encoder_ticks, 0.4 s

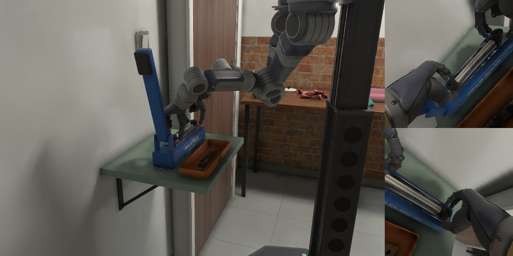R joints 30 14 -67 107 -16 -90 51, 440 -87 87, -1 0 -100, 97 -25 -1, 42, tips 13 18 124, 25 74 125, 6 75 125, -10 40 61, -22 40 55. L joints -65 49 93 99 -15 -79 -67, 487 100 90, -1 0 -100, -85 52 0, 40, tips 17 -20 124, 24 -74 126, 5 -76 125, -10 -41 60, -22 -40 54. Torso joints 689. Base. Camera 274 1174 477, 13 -94 -31, -99 -13 -1
2385,2212,1280,3261,1868,1026,2629,42,13,18,124,25,74,125,6,75,125,-10,40,61,-22,40,55,1307,2601,3101,3178,1879,1148,1287,40,17,-20,124,24,-74,126,5,-76,125,-10,-41,60,-22,-40,54,689,0,0,2048

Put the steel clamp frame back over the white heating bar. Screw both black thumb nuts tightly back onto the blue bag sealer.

2556,2152,1228,3297,1982,1158,2318,38,15,20,124,24,73,126,6,74,126,-10,40,63,-22,39,59,1231,2639,3154,3205,1792,1275,1445,39,15,-20,124,24,-74,125,6,-74,125,-10,-40,66,-22,-40,57,690,0,0,2048
